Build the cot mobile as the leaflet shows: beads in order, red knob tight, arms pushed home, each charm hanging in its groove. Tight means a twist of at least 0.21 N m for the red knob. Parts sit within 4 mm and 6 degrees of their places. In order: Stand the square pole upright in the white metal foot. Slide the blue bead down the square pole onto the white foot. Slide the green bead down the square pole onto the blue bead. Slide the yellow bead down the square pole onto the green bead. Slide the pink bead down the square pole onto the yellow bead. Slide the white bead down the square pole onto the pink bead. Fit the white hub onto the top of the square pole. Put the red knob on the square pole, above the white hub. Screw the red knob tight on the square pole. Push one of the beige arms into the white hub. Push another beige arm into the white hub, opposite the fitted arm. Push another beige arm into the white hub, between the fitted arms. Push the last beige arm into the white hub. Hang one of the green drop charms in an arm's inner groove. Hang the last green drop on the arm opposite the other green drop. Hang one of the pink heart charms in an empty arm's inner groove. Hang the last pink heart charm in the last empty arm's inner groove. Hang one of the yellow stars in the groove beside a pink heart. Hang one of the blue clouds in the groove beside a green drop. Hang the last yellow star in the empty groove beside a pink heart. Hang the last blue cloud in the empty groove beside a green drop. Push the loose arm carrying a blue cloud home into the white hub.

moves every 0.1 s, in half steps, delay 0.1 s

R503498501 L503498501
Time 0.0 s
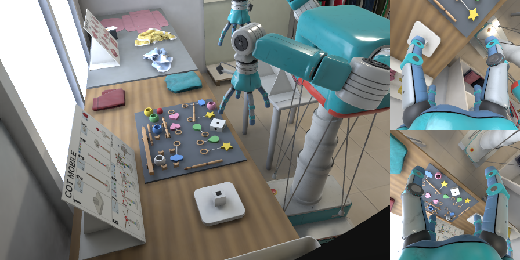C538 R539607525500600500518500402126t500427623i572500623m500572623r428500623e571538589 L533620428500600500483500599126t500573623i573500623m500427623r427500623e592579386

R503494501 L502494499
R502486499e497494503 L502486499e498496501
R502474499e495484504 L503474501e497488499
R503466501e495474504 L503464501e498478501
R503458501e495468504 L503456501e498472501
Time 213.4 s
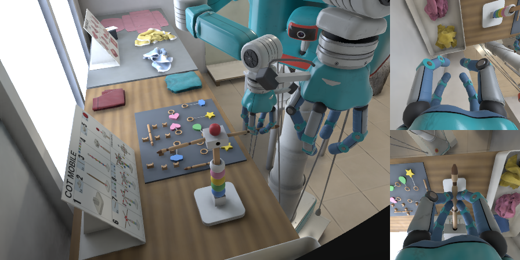C538 R539617398505600500445503416011t500487622i512500622m500512622r488500622e496555458 L545567328500600500426500568030t500522623i522500623m500478623r478500623e607531362

R508498504i480498487m499481489r520498488
R511496502i480498487m499481489r520498488
R516496505i480498487m499481488r520498487
R519496506499500498500i480498487m499481488r520498487
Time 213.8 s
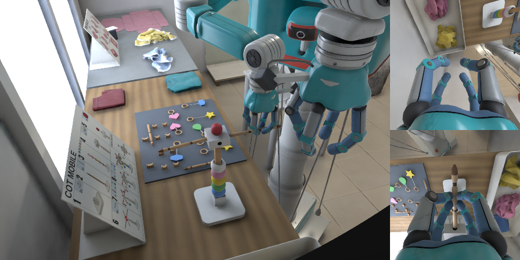C538 R541617398504600500445503416011t500487622i512500622m500512622r487500622e497555457 L544567328500600500426500568030t500522623i522500623m500478623r478500623e607531362

R516498505i480498487m498481488r520498487
Ri480498487m498481488r520498487
Ri480498487m498481488r520498487
Ri480498487m498481488r520498487
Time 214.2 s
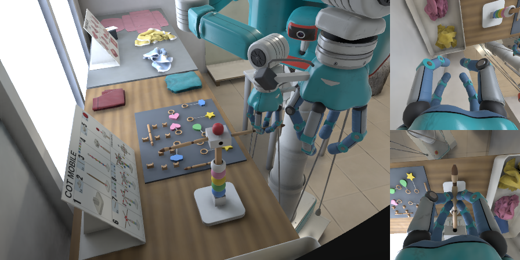C538 R543617399505600500445503416011t500487622i512500622m500512622r488500622e498556457 L545567328500600500426500568030t500522623i522500623m500478623r478500623e607531362

Ri480498487m498481488r520498487
Ri480498487m498481488r520498487
Ri480498487m498481488r520498487
R498496501i480498487m498481488r520498487
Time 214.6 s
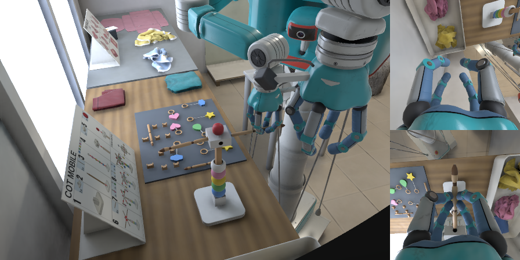C538 R544617399505600500445503416011t500487622i512500622m500512622r488500622e498556457 L545567328500600500426500568030t500522623i522500623m500478623r478500623e607531362

R492496501501500502500i480498487m498481488r520498487
R487496500i480498487m498481488r520498487
R487496500499500503500i480498487m498481488r520498487
R487496498i480498487m498481488r520498487
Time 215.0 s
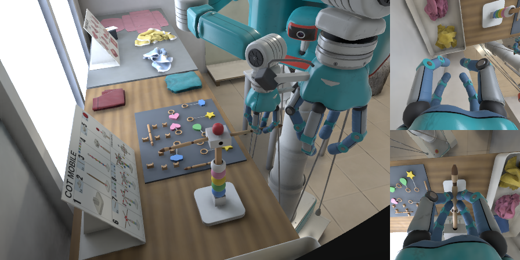C538 R541617398504600500445503416011t500487622i512500622m500512622r488500622e497555457 L545567328500600500426500568030t500522623i522500623m500478623r478500623e607531362

R485496499i480498487m498481488r520498487
R487498500i480498487m498481488r520498487
R496498501i480498487m498481488r520498487
Ri480498487m498481488r520498487
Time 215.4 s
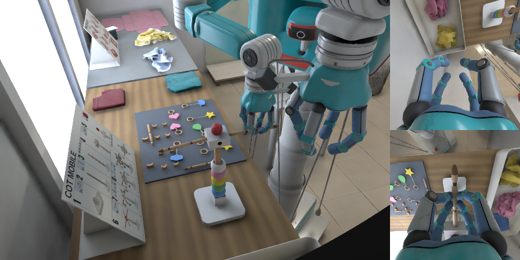C538 R538617398504600500445502416011t500487622i512500622m500512622r488500622e496555458 L545567328500600500426500568030t500522623i522500623m500478623r478500623e607531362

Ri480498487m498481488r520498487
Ri480498487m498481488r520498487
Ri480498487m498481488r520498487
Ri480498487m498481488r520498487
Ri480498487m498481489r520498487
Rt500512493i480498487m498481489r520498487
R494498500i480498487m498481489r520498487
R487498498i480498487m498481488r520498487
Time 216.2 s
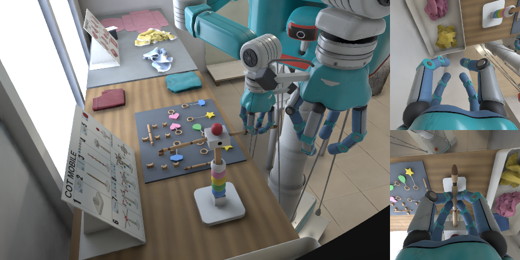C538 R539617398504600500445502416011t500487622i512500622m500512622r488500622e496555458 L545567328500600500426500568030t500522623i522500623m500478623r478500623e607531362

R485498499i480497487m498481488r520498487
R487498498i480497487m498481488r520497487
Ri480497487m498481489r520497487
Ri480497487m498481489r520497487
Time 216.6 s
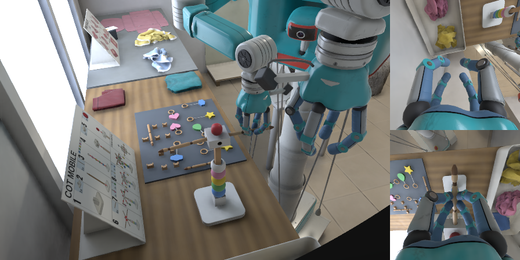C538 R535617397504600500445502416011t500487622i512500622m500512622r488500622e495555459 L545567328500600500426500568030t500522623i522500623m500478623r478500623e607531362

R501496502i480497487m498481489r520497487
Ri480497487m498481489r520497487
Ri480497487m498481489r520497487
Ri480497487m498481489r520497487
Rt500506497i489499494m499490495r511499494 L494496508
Rt500499500i499500500m500499500r501500500 L482496521
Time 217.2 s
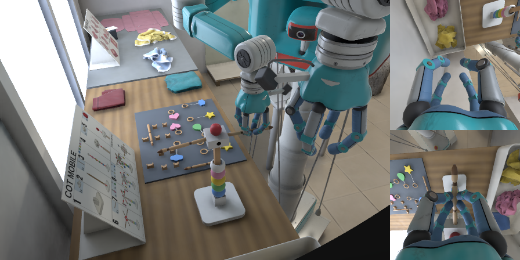C538 R535617397504600500445502416011t500487622i512500622m500512622r488500622e495555459 L545567328500600500426500568030t500522623i522500623m500478623r478500623e607531362

Rt500499500i501500500m500501500r499500500 L472496531
Rt500498500i502500500m500503500r498500500 L471498533
R501488502t500497499i503500499m500503499r497500499 L479498524
R501474502t500494500i507500500m500507500r494500500
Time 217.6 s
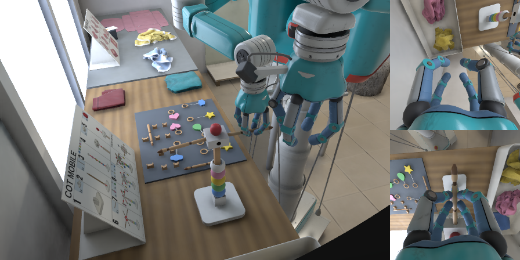C538 R535617397504600500445502416017t500485622i514500623m500515623r485500623e495555459 L539567334500600500426500568030t500522623i522500623m500478623r478500623e603530364

R501454502t500493501i508500500m500508500r493500500
R503436501t500496501i506500500m500506500
R499420504m500503501r497500501
R492412509
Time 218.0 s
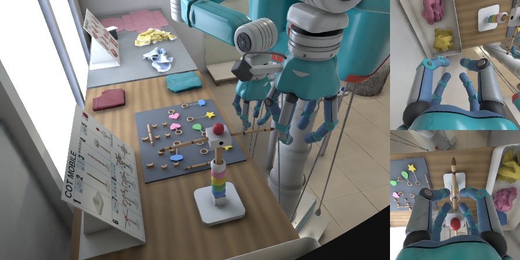C538 R535606397504600500445502416030t500478623i521500623m500521623r479500622e494550459 L538567334500600500426500568030t500522623i522500623m500478623r478500623e602530364

R471426527501500502500
R446454552i500500501
R428480567501500502500
R422494573501500502500 L499496504
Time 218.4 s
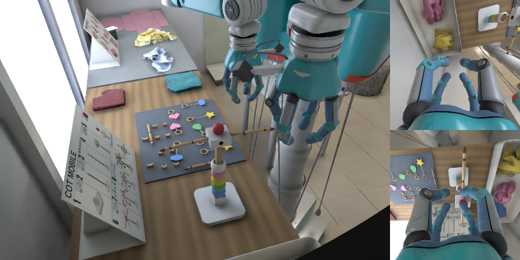C538 R526593405502600500445501416030t500478623i522500623m500522624r478500623e487542465 L538567334500600500426500568030t500522623i522500623m500478623r478500623e602530364

R428496567501500502500
R441496556
R456498545501500502500
R469498532
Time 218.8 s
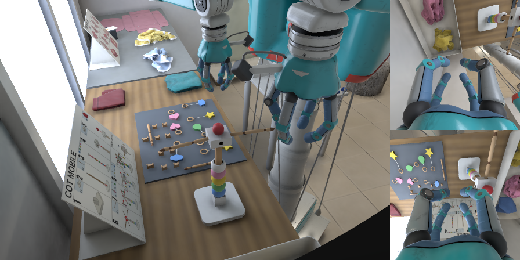C538 R511593418501600499445500416030t500478623i522500624m500522624r478500623e475541480 L538567334500600500426500568030t500522623i522500623m500478623r478500623e602530364

R483498518
R494498508
hold
hold
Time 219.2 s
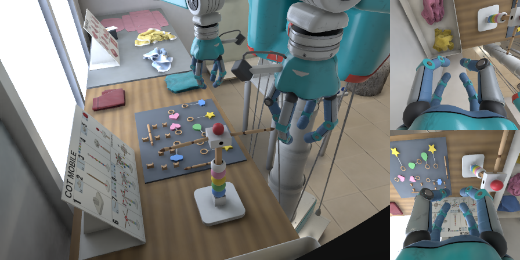C538 R507593422501600500445500416030t500478623i522500624m500522624r478500623e472541486 L538567334500600500426500568030t500522623i522500623m500478623r478500623e602530364

hold
B504500503
B517500510
B532501520
L494504487 B541501529
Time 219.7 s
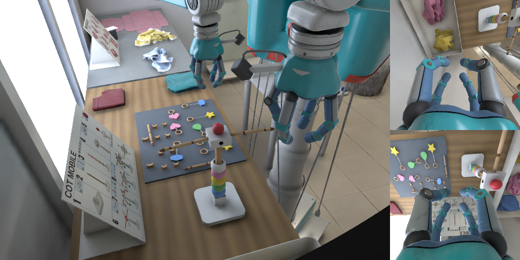C538 R507592420500600499446499416030t500478623i522500624m500522624r478500623e469541482 L538566333499600500426500567030t500522623i522500623m500478623r478500623e601530362

R496502489502498499500 B546501531
L503498501 B543501530
B532503518
R506492511 L506492511 B517504504
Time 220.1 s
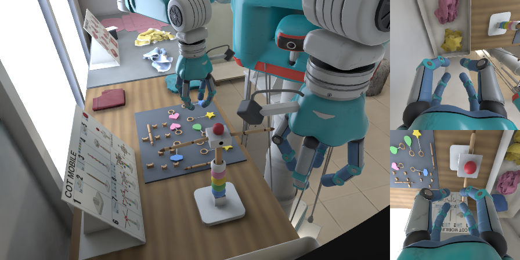C538 R499593395501600500455501411030t500478623i522500624m500522624r478500623e457541456 L538568311500600500420500560030t500522623i522500623m500478623r478500623e600530349

hold
hold
hold
hold
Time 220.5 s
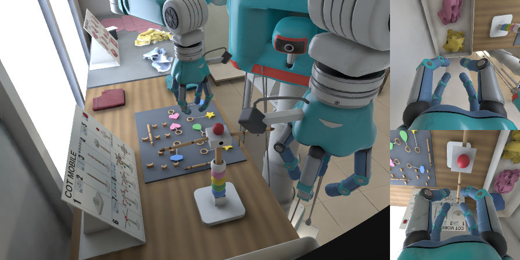C538 R497593393501600500455500411030t500478623i522500624m500522624r478500623e455541452 L537567309500600500420500559030t500522623i522500623m500478623r478500623e598530345

hold
R501498502
hold
hold
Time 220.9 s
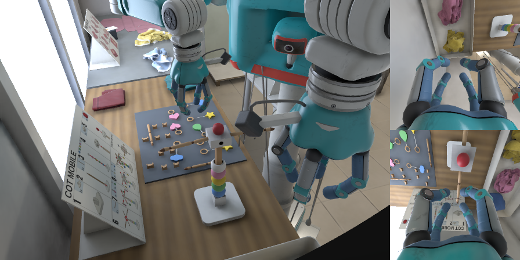C538 R497593392501600500455500411030t500478623i522500624m500522624r478500623e455541452 L536567309500600500420500560030t500522623i522500623m500478623r478500623e597530345

hold
R500498513500510500500 B500500500
R500498530500524500500
R502496550500538500500
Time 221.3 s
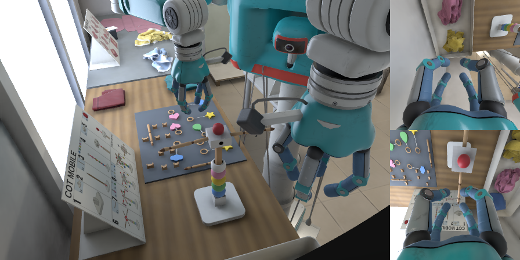C538 R497593394501600500452500412030t500478623i522500624m500522624r478500623e455541453 L537568309500600500420500560030t500522623i522500623m500478623r478500623e597530346

R502498563500550500500
R500504568500558500500
R498510568500564500500
R501520563500568500500
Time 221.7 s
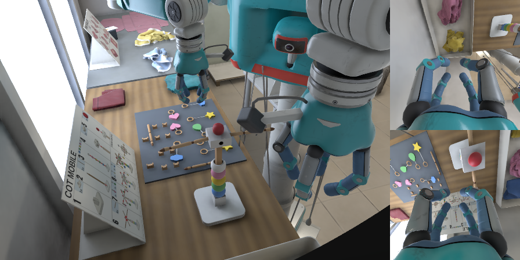C538 R497593406501600500424500434030t500478623i522500624m500522624r478500623e450540462 L537567309500600500420500560030t500522623i522500623m500478623r478500623e597530346

R502530556500568500500
R503540546502568499500
R501550534502568499500
R500560523500568500500
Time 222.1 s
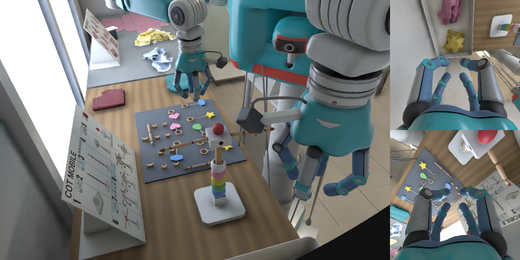C538 R497600418501600500402501481030t500478623i522500624m500522624r478500623e446543470 L537567309500600500420500560030t500522623i522500623m500478623r478500623e597530346

R501568516500568500500e496534506
R502576512500568500500
R501578510501568502500
R501578508500568500500
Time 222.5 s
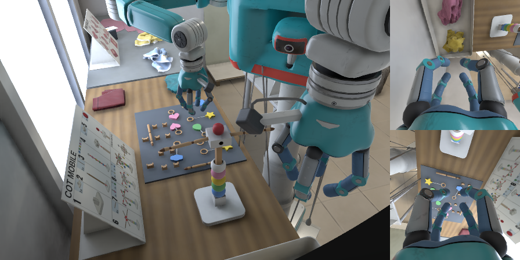C538 R497616422501600500405501532030t500478623i522500624m500522624r478500623e445551472 L537567309500600500420500560030t500522623i522500623m500478623r478500623e597531346

R501578508498568501500
R501578508498568501500
R503578508500568500500
R501578508500568500500
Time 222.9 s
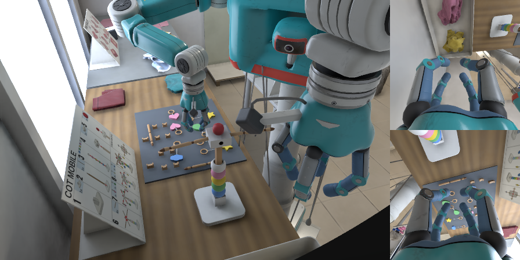C538 R497634423501600499434501575030t500478623i522500624m500522624r478500623e446564473 L536567309500600500420500560030t500522623i522500623m500478623r478500623e597531346

R503578508500568500500
R502576512500568500500
R501576515499568503500
R501572521499568503500
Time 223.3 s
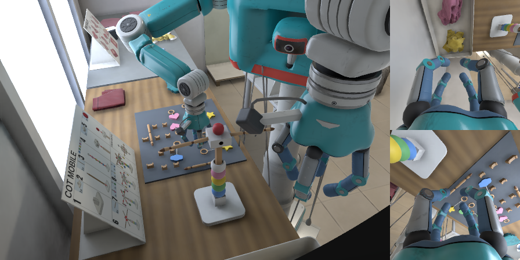C538 R497652425501600500480500598030t500478623i522500624m500522624r478500623e449578476 L536567309500600500420500560030t500522623i522500623m500478623r478500623e597531346

R502566525500566500500
R502558529500560500500
R500546532498552501500
R502532529498538501500
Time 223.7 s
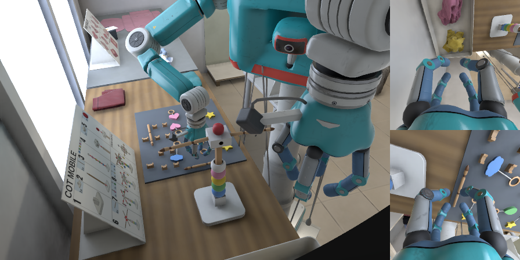C538 R497667429501600500529500596030t500478623i522500624m500522624r478500623e453590483 L537567309500600500420500560030t500522623i522500623m500478623r478500623e597531346

R501518523500524500500
R500506513500512500500
hold
hold
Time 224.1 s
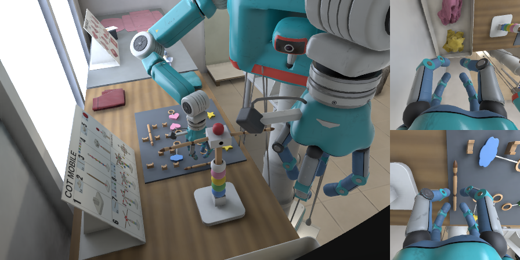C538 R497672434501600499549500587030t500478623i522500624m500522624r478500623e455594489 L537567309500600500420500560030t500522623i522500623m500478623r478500623e597531346

hold
R503516501e504504494
R502534499
R502544499
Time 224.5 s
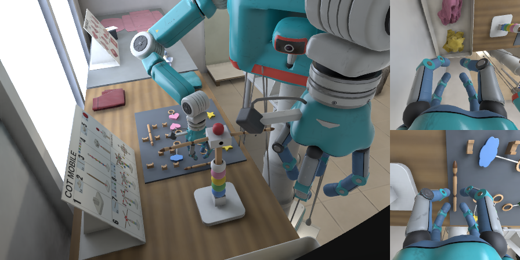C538 R497674434501600499549500587030t500478623i522500624m500522624r478500623e455595488 L537567309500600500420500560030t500522623i522500623m500478623r478500623e597530346

R501548502
R503540501
R503528501
R501514502
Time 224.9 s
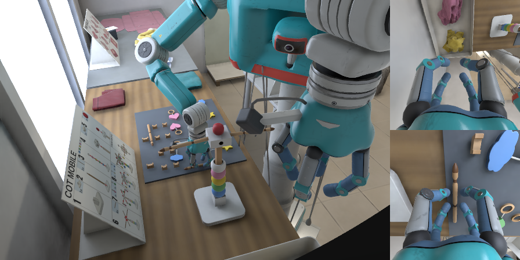C538 R497684434501600500549500587030t500478623i522500624m500522624r478500623e459599488 L537567309500600500420500560030t500522623i522500623m500478623r478500623e597531346

hold
R501498502
R501498502500502500500
hold
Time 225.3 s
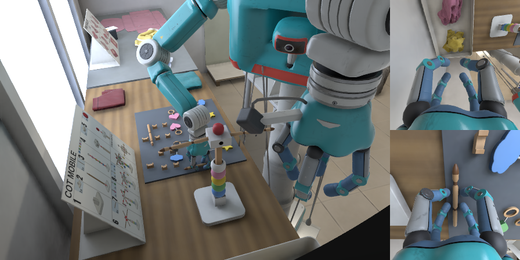C538 R497686434501600499548500587030t500478623i521500623m500522623r478500623e459600488 L537567309500600500420500560030t500522623i522500623m500478623r478500623e597530346

Rt500503501i495500500m500495500r505500500
Rt500504501m500494500
Rt500504501i494500500r506500500
Rt500506500i494500500m500494500r506500500
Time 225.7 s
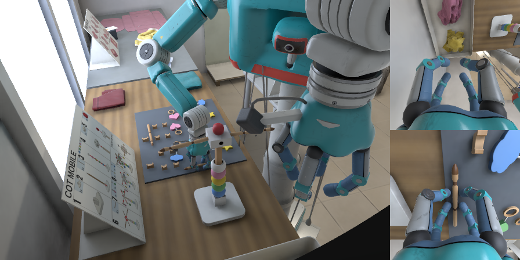C538 R497686434501600499549500587025t500480623i519500624m500519624r481500624e459600488 L537567309500600500420500560030t500522623i522500623m500478623r478500623e597530346

Rt500506500i494500500m500494500r506500500
Rt500506499i494500499m500494499r506500499
Rt500502499i498500499m500497499r502500499
Rt500507496i490500495m500490495r510500495
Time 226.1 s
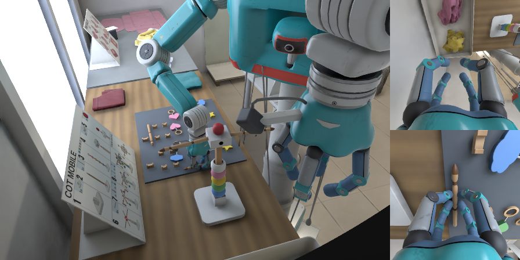C538 R497686434501600499549500587015t500486624i514500624m500514624r486500624e459600488 L537567309500600500420500560030t500522623i522500623m500478623r478500623e597530346

Rt500513492i482500489m500482489r518500489
Rt500516490i477500485m500477485r523500485
Rr521500486
Rt500513493i479500487m500479487r520500488
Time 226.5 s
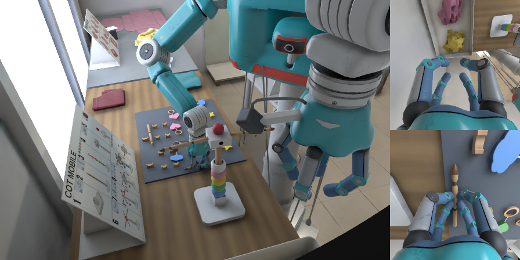C538 R497686434501600499549500587010t500488622i512500622m500512622r488500622e459600488 L537567309500600500420500560030t500522623i522500623m500478623r478500623e597530346

Ri481500488m500481488
hold
hold
R500480500
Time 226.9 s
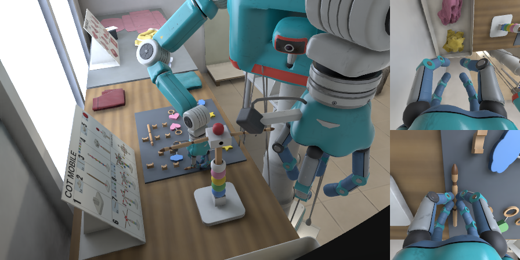C538 R497686434501600499549500587009t500489622i511500622m500511622r489500622e459600488 L537567309500600500420500560030t500522623i522500623m500478623r478500623e597530346

R501456497500498500500
R504430492500492500500
R506410487500484500500
R507396478501474502500e473446469
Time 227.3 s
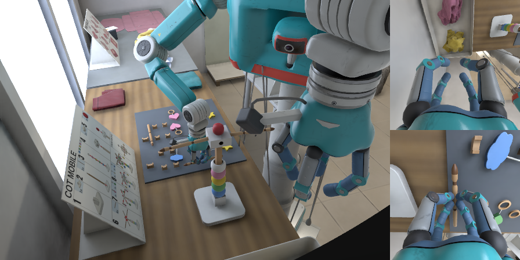C538 R498677433501600499547500588009t500489622i511500622m500511622r489500622e457597487 L537567309500600500420500560030t500522623i522500623m500478623r478500623e597530346

R510388469500466500500e474438456
R512384462500460500500
R514382461500458500500
R515384463500458500500
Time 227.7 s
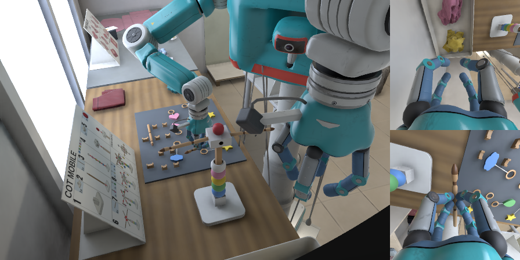C538 R499653426500600499524501597008t500489622i511500622m500511622r489500622e451584479 L537567309500600500420500560030t500522623i522500623m500478623r478500623e597530346

R515384463502458499500
R514384461502458499500
R514386461500458500500
R514386459500458500500
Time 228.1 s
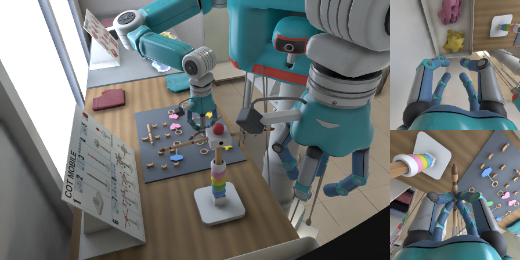C538 R502628418500600499491501600008t500489622i511500622m500511622r489500622e449569468 L537567309500600500420500560030t500522623i522500623m500478623r478500623e597530346

R517390456500458500500
R522410440500456500500
R528434421500454500500
R533462404500456500500
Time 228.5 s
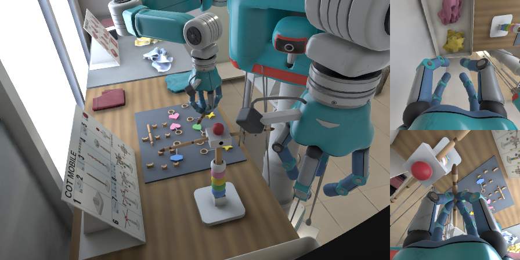C538 R506606407500600499459501591008t500489622i511500622m500511622r489500622e452556457 L537567309500600500420500560030t500522623i522500623m500478623r478500623e597530346

R537484392500458500500
R538498388500458500500
R538502388498458501500
R537512392498460501500
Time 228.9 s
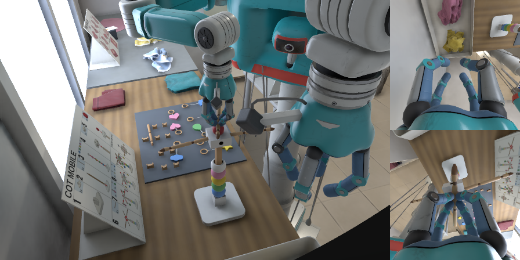C538 R513601384501600501432500573008t500489622i511500622m500511622r489500622e466552439 L537567309500600500420500560030t500522623i522500623m500478623r478500623e597530346

R533526404498464501500
R522548433498474501500
R512564462498486501500
R505558484496494501500
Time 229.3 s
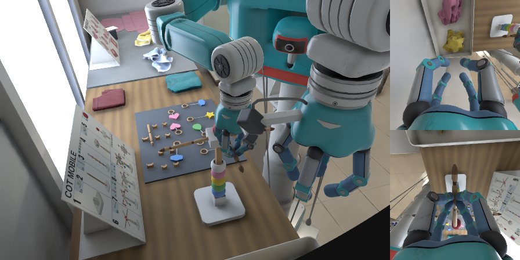C538 R520607364501600501415500552008t500489622i511500622m500511622r489500622e484554427 L537567309500600500420500560030t500522623i522500623m500478623r478500623e597530346

R501542497
R501522502
hold
hold
